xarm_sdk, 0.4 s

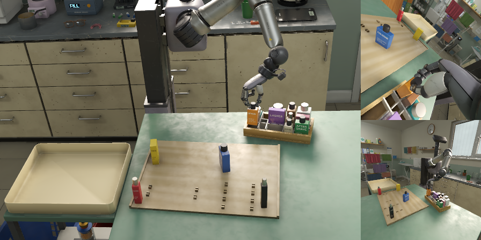R 312 -394 133, 2 -23 -97, -100 -10 0, 15, tips 13 24 105, 19 52 106, 6 52 105, -8 35 51. Base. Camera 268 -1876 1102, -13 81 -57, 99 10 -8
arm.set_servo_cartesian([312.5, -394.1, 133.3, 179.8, -13.2, -84.5])
arm.set_gripper_position(160)
arm.move_thumb(12.9, 24.1, 104.6)
arm.move_index(19.4, 51.9, 105.6)
arm.move_middle(5.6, 51.8, 105.4)
arm.move_ring(-8.4, 34.7, 51.1)
base.move(0.0, 0.0, 0.0)

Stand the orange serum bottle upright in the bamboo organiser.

arm.set_servo_cartesian([312.7, -394.2, 117.4, 180.8, -13.1, -84.3])
arm.set_gripper_position(2)
arm.move_thumb(12.9, 27.9, 103.7)
arm.move_index(19.1, 50.1, 105.1)
arm.move_middle(5.6, 50.2, 104.8)
arm.move_ring(-8.4, 34.7, 51.0)
base.move(0.2, 0.2, 0.0)
